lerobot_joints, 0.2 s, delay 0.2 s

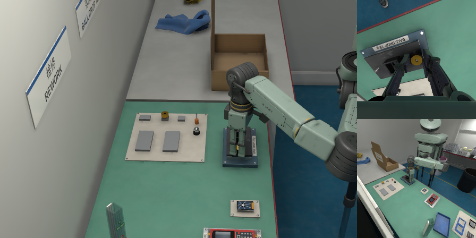R joints -68 95 73 127 76 100 148, 591 24 54, 0 0 -100, 50 87 0, 31. Torso joints 570. Base. Camera 892 1244 1059, -8 -81 -58, -99 13 -4
{"j1.pos": -67.9, "j2.pos": 94.9, "j3.pos": 73.3, "j4.pos": 127.5, "j5.pos": 75.9, "j6.pos": 99.9, "j7.pos": 148.4, "grip.pos": 26, "t1.pos": 569.6, "forward.pos": 0.0, "left.pos": 0.0, "turn_left.pos": 0.0}

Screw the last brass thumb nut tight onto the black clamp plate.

{"j1.pos": -67.0, "j2.pos": 99.0, "j3.pos": 71.1, "j4.pos": 125.2, "j5.pos": 71.6, "j6.pos": 99.6, "j7.pos": 147.1, "grip.pos": 32, "t1.pos": 568.9, "forward.pos": -0.2, "left.pos": -0.1, "turn_left.pos": 0.0}
